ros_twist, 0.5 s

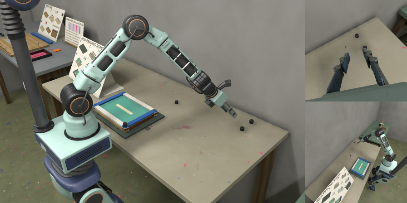R 651 -300 108, 62 -17 -77, -27 -96 0, 47. Base. Camera -372 -919 879, 56 65 -52, 74 -67 -4

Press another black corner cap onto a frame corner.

twist: {linear: {x: 0.051, y: -0.021, z: -0.012}, angular: {x: 0.00, y: 0.00, z: 0.00}}
gripper: {position: 0.047}
cmd_vel: {linear: {x: 0.000, y: 0.000}, angular: {z: 0.000}}
